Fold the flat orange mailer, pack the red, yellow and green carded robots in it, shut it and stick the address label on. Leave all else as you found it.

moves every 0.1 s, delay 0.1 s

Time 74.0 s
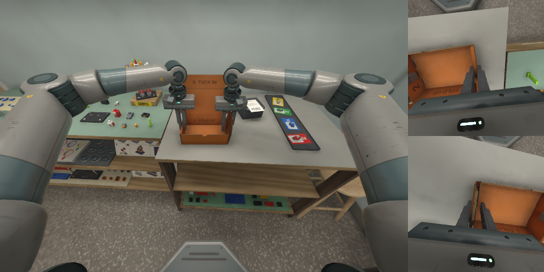C545 R529613378500600500400500500026e602543334 L475611378500600500400500499009e402543335 E500545

R506477504500499507504
R515472504500499514500
R525474502500500521508
R531482499500500530500
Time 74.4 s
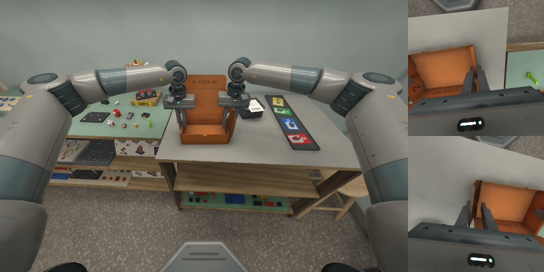C545 R531607379493600500400493499030e607542332 L475611378500600500400500499009e402543335 E500545

R534486499500500535500 L500499499500500500500
R538483499500500534500
R541473500500500530500e550521459
R542463500500500521500 Le503497501
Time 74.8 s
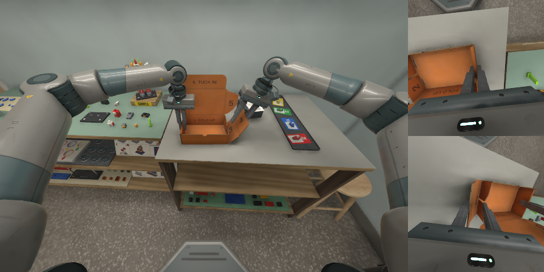C545 R543601379455589499411455499038e632552315 L475611378500600500400500499009e402543334 E500545

R542460500500500514476
R545479499500500512500
R548504499500500513500
R537516499500500511500
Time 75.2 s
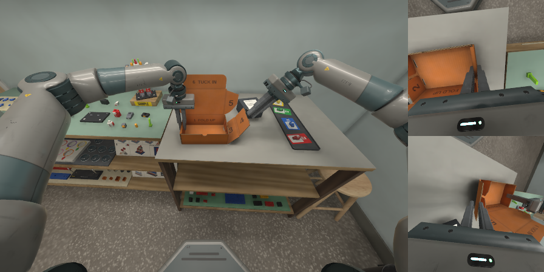C545 R558591380439579499421439499014e642553306 L475611378500600500400500499009e402542335 E500545

R521512499
hold
hold
hold
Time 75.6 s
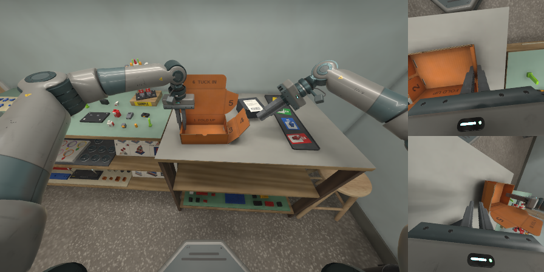C545 R565595380433574500426433499014e645557302 L475611379500600500400500499009e402542334 E500545

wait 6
R498498498 L498500499
hold
R498498498 L497500499
hold
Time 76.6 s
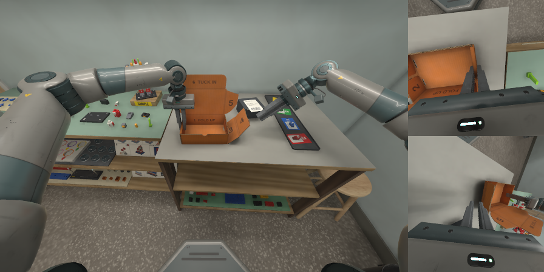C545 R565595379433574500426433499014e645556302 L475611379500600500400500499009e401542334 E500545

hold
hold
R478509499500501503500
R457518499500501505500
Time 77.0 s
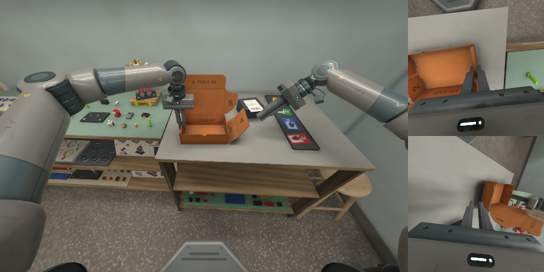C545 R564595379433574500426433499014e645557303 L474611379500600500400500499009e401542334 E500545

R442522499500501505500
R442517499
R444510499e479506522
R447506499500500501510
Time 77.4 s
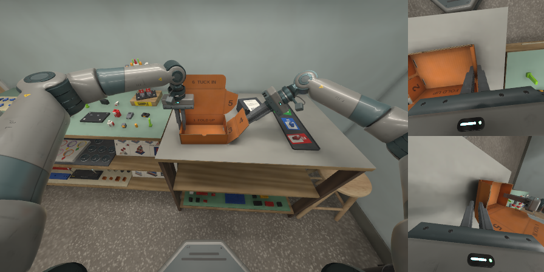C545 R545602379430571500429430500014e639562308 L474611379500600500400500499009e401542334 E500545

R448503499
R450502499500500499526
R457504499500500494500
R464505499500500488505
